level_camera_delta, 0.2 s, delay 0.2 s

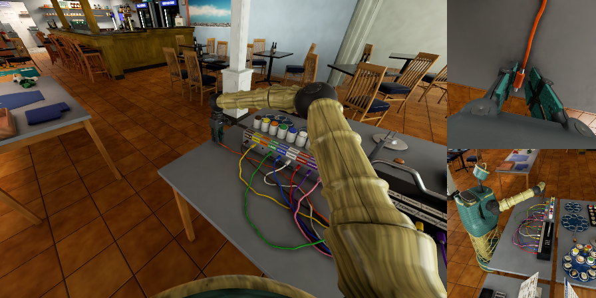R -37 568 819, -1 100 0, -68 -1 -73, 27. Base. Camera 1425, 0 62 78, 100 0 0

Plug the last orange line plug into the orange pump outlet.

R500519499500500500500 B500500500
